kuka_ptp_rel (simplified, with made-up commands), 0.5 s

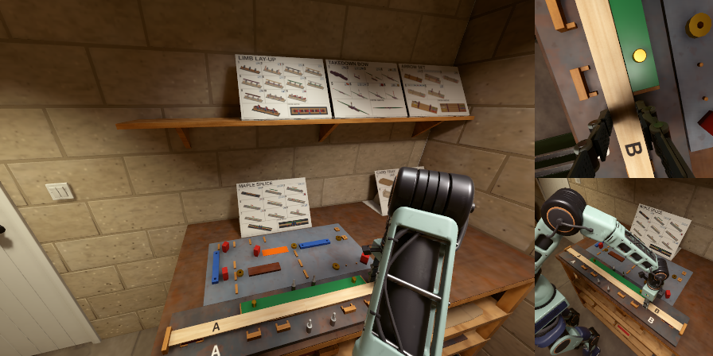R joints 49 40 -2 94 4 47 37, 372 -406 50, 1 2 -100, 100 0 1, 37. Torso joints 418. Base. Camera 10 114 690, 90 -21 -39, -23 -97 0

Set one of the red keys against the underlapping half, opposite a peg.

PTP_REL {A1 -0.29, A2 -0.09, A3 -0.21, A4 -0.39, A5 -0.21, A6 0.81, A7 0.35}
GRIP(47.9)
